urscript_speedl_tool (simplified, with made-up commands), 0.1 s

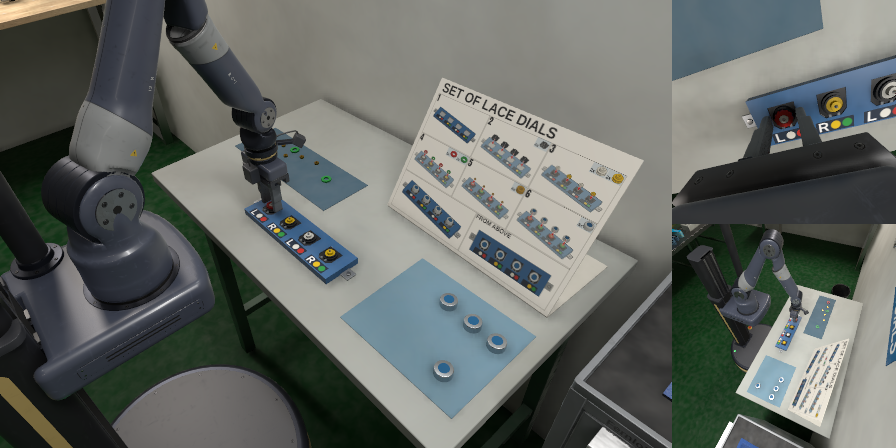R -190 673 867, 0 100 1, 65 0 -76, 36. Base. Camera 710, -4 65 76, 100 6 0

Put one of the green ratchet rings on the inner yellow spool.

speedl(in_tool([0.004, -0.003, -0.037, 0.00, 0.00, 0.00]), a=5)
rq_move(172)
set_base([0.000, 0.000, 0.00])
